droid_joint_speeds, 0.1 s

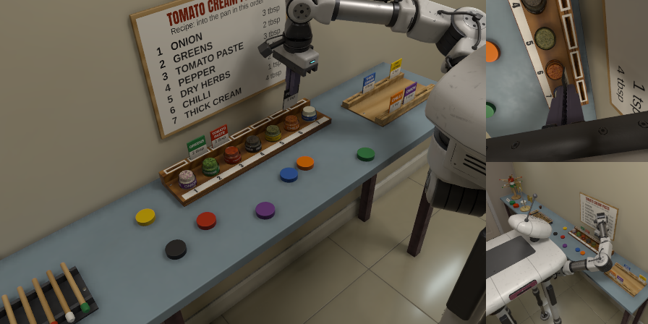R joints 60 111 -72 106 109 -96 140, 709 -16 847, 14 0 -99, 99 0 14, 3. Torso joints 364. Base. Camera 16 618 1379, 65 -43 -63, -61 -79 -8

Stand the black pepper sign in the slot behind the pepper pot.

[-0.53, 0.03, -0.04, 0.02, -0.23, 0.11, 0.52, 0.95, 0.007, 0.000, 0.000, 0.00]
